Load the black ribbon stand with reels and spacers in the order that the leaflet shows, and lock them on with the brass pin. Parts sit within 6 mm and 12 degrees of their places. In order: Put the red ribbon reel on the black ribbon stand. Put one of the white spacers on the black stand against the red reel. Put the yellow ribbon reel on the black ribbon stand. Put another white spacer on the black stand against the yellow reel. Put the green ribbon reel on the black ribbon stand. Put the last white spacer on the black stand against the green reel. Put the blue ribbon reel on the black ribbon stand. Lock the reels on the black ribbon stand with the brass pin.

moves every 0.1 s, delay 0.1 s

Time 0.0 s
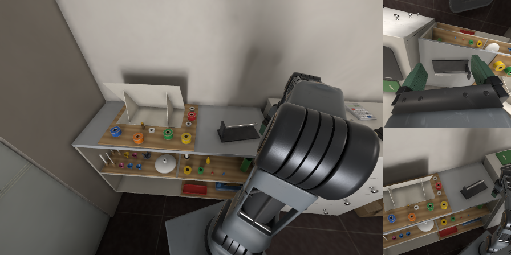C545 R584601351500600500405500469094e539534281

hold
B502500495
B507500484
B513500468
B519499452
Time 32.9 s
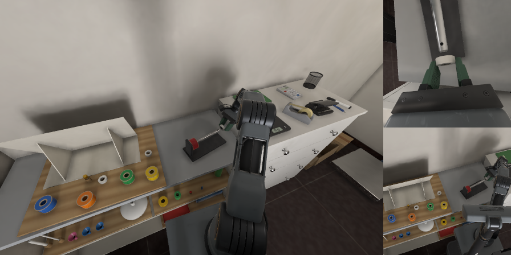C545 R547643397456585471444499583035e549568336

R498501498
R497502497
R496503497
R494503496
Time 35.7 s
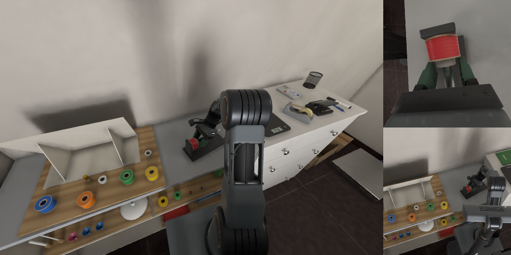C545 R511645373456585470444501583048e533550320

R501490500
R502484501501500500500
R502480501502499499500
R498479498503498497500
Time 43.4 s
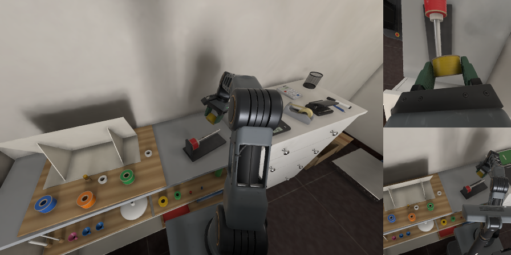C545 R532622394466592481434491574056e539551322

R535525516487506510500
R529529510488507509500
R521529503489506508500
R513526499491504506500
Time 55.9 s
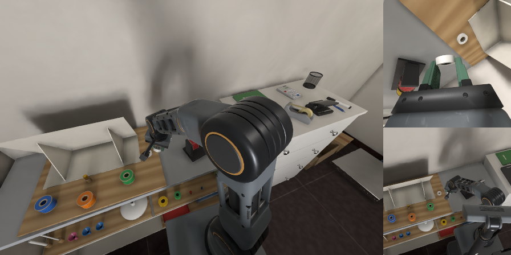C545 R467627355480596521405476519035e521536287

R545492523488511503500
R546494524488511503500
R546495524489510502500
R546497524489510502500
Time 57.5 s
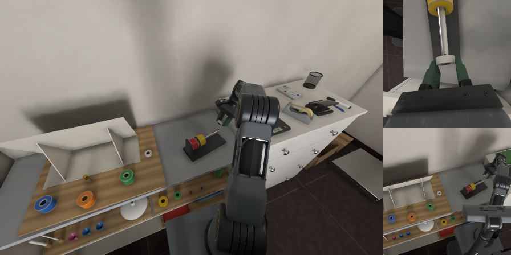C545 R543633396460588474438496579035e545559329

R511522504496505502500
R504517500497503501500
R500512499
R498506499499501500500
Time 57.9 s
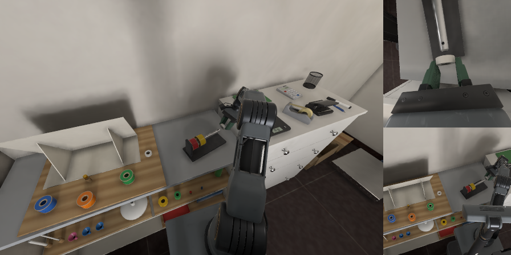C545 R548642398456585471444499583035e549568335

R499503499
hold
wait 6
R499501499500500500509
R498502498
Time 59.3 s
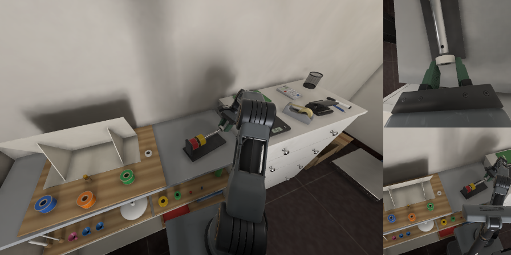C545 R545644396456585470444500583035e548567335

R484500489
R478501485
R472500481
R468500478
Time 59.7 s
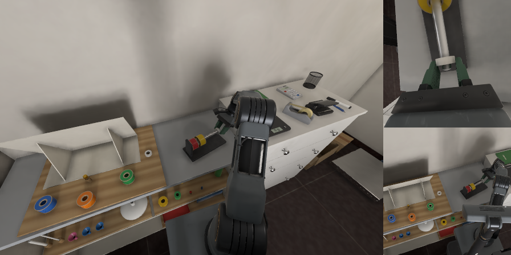C545 R537645390456585471444500583035e544561331

R468500478
R470500480499500500500
R477499485
R484499490
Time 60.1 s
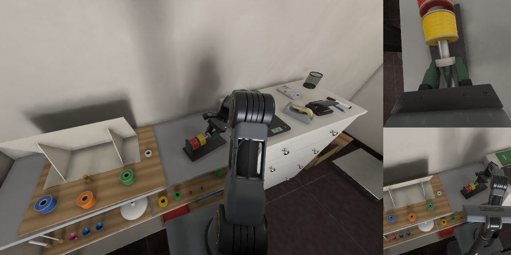C545 R524645381456585470444500583035e538554326

R492500494
R496500497500500500514
hold
hold
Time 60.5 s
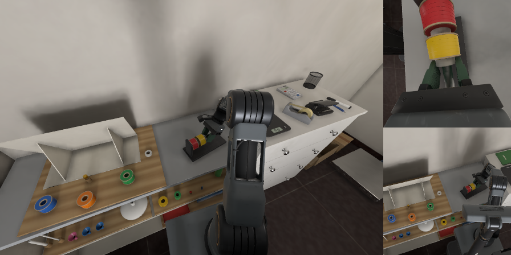C545 R521645379456585470444500583035e537553324

hold
hold
hold
hold
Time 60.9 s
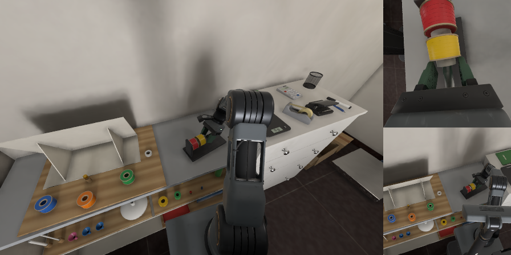C545 R520645379456585470444500583049e537553324

hold
hold
hold
hold
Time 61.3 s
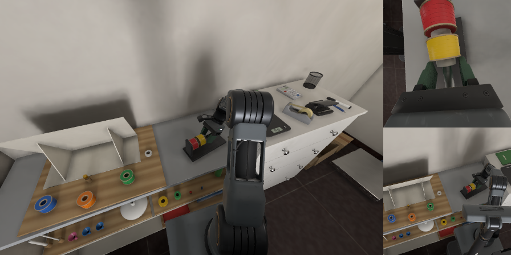C545 R520645379456585470444500583049e537553324

R501496501
R502490501
R501483500501500500500
R499479499502499499500
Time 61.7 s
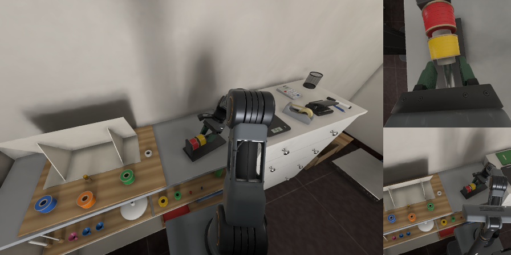C545 R521642379456585470444500583049e537553324

R493477494503498497500
R486478488505498495500
R477483481508496493500
R468488475510495491500
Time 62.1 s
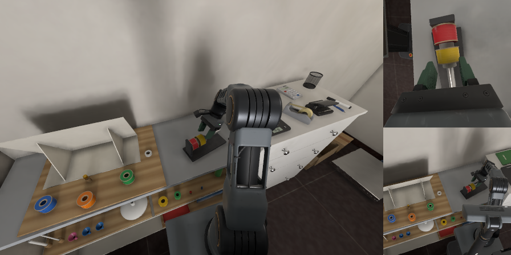C545 R517632376462589475442498581049e535547316

R462493472512494490500
R460496470513494490527
R459499470512494489500
R458501471512494489500
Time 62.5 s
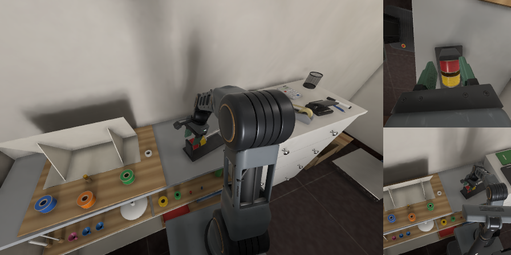C545 R500630363478597490434493575049e528538299

R457504472513494489500
R457505472513494489500
R457507473512494490500
R457509474512494490500
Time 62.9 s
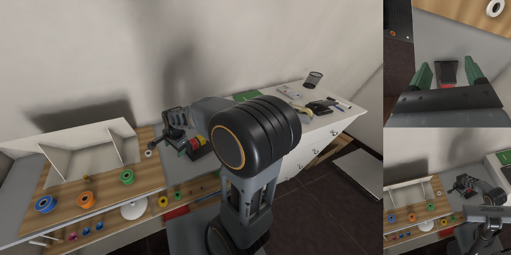C545 R481631351495600508426491567075e524536288

R457510474513494489500
R457510475513494489500
R456510476512494490500
R455509476512494490500
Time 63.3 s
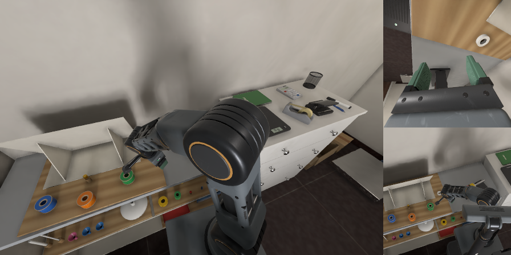C545 R462636339510596527418492557076e515537286

R455508477513494490500
R454508477513494490500
R455508478512494490500
R458509479511495490500
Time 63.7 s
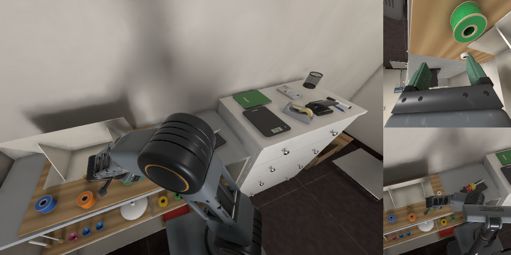C545 R442639328521586547413495548076e498543285

R464508482509496492500
R472507486507496494500
R481505491505497496500
R488504494503498497500
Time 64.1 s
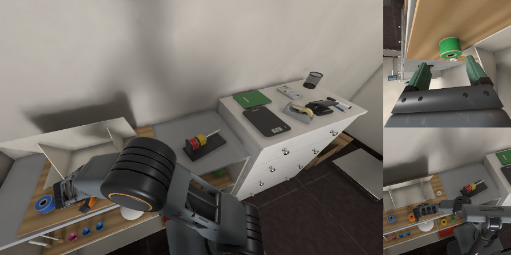C545 R426643321527576559409500542076e481555280

R494502497502499499500
R497501499
R499500500500500500500
hold
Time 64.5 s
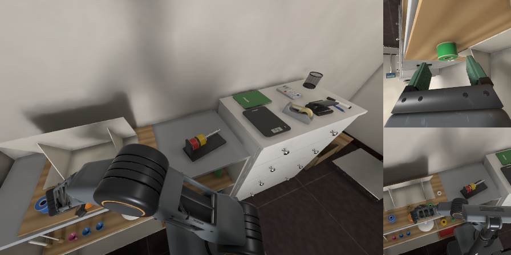C545 R424643320528574561409500541076e479556279

hold
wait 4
R501503503
R503506506
R505512510
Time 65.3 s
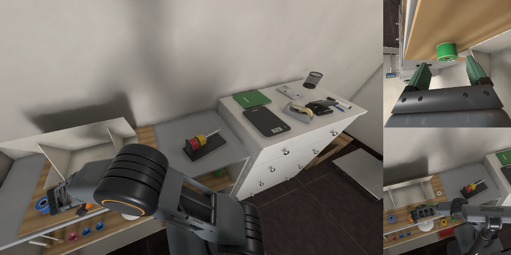C545 R425644321528574561409500541076e479556280

R506516514
R506517515
R506516514
R506513511
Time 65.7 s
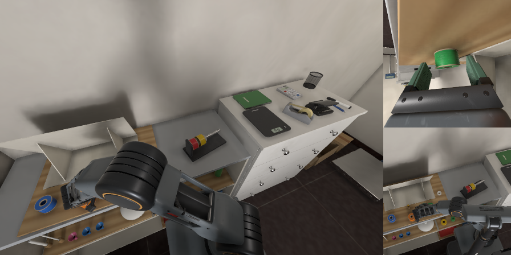C545 R427651326528574561409500541076e477558283

R504509508500500500477
R502505504
R501503502
hold
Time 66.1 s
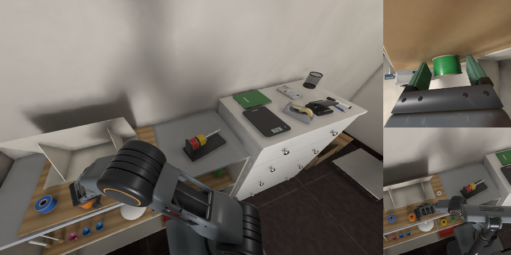C545 R429655329528574561409500541076e476560285

R500500501
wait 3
R500500500500500500495
hold
hold
R501497500
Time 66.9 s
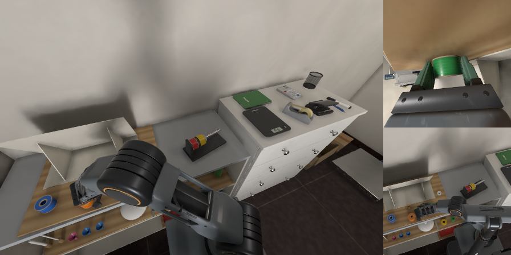C545 R429655330528574561409500541057e476560285

R503494501
R508489504498501502500
R514486508496501504500
R522482513493502506500
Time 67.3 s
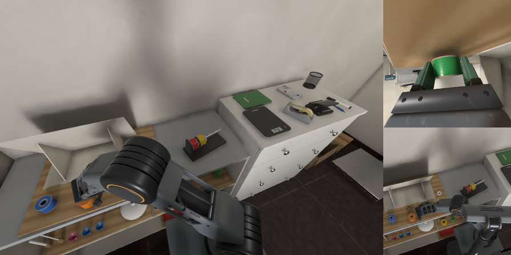C545 R431652331527576559409499542056e478558285

R529480518492504507500
R534478522491505508500
R537478524490504508500
R538477525489504508500
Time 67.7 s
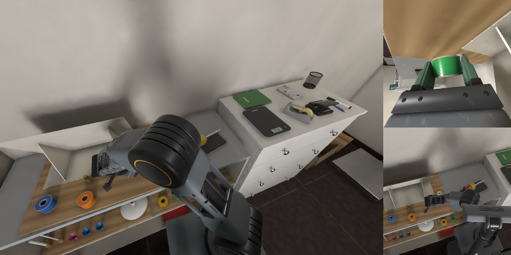C545 R446642341519587546412494548056e497545289

R538477525490504508500
R538478526490504508500
R538478526490505508500
R538479526490505508500
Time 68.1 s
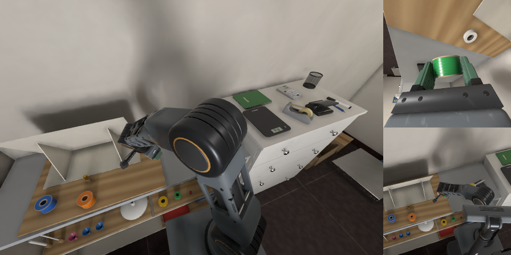C545 R461633351511594532416492553056e509540290

R539481525491504508500
R540482526491504508500
R541484526490504508500
R542486525490504508500
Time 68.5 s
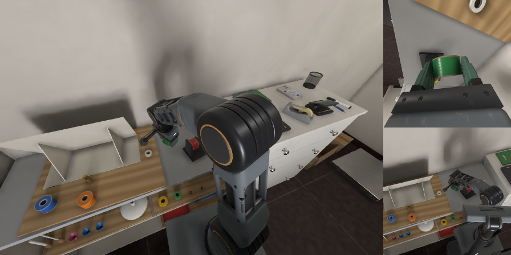C545 R478624362501598517421490560056e520537291

R543488525491504508500
R543490524491504508500
R544492524490504508500
R544494524490503508500
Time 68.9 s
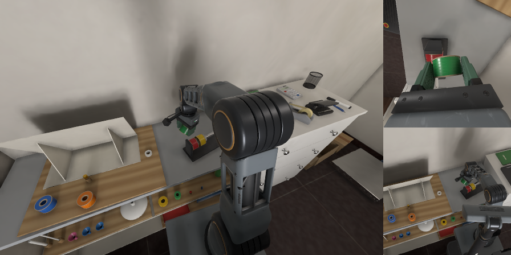C545 R497619373488599503426489567056e526537295

R545496524490503508500
R545497524490504508500
R545499524491505508500
R545502523491504508500
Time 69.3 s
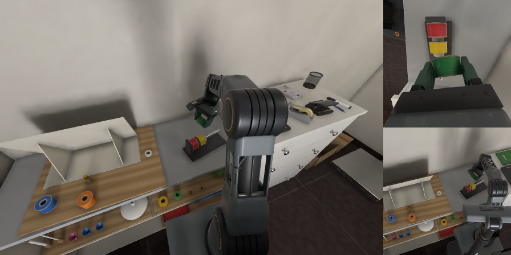C545 R517618384475596489431491572056e531542307

R544506522490504508500
R542512520489504508500
R538519517490504509500
R532527514490504509500
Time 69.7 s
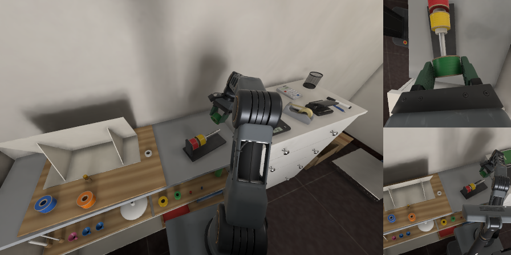C545 R536622393462589476437494577056e540552322

R525532510490505508500
R517532506492504507500
R510528502493503506500
R505520501495502504500
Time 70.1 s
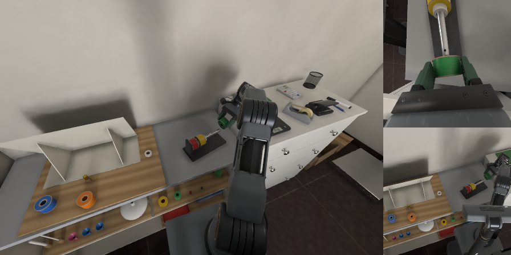C545 R546635397450580467442498582056e549567335

R502513500497501502500
R501506499499501501500
R501503500
hold
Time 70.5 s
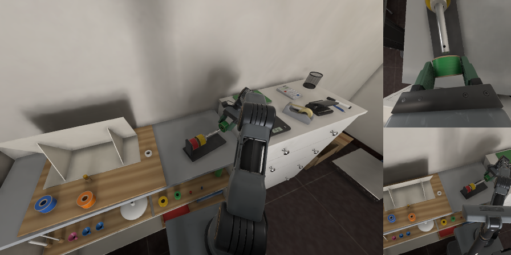C545 R547640397447577464444500583056e551572338

hold
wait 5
R499501499499500500509
R498501499
R496502498
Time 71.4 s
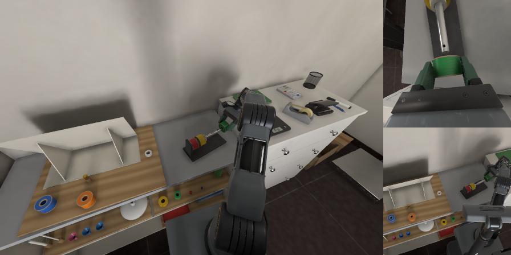C545 R547640397447577464444500583056e551573338

R495503496
R493503495
R492501495
R490500494
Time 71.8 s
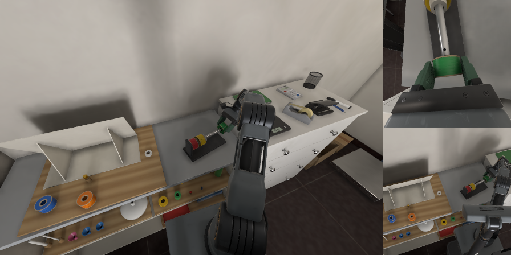C545 R545641395447577464444500583057e550571337

R488501492
R485501490
R482501487
R477501483
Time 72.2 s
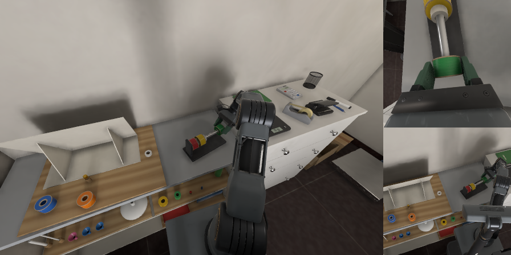C545 R540642392447577464444500583057e548567335

R474500482
R474500482
R475500483
R481500487
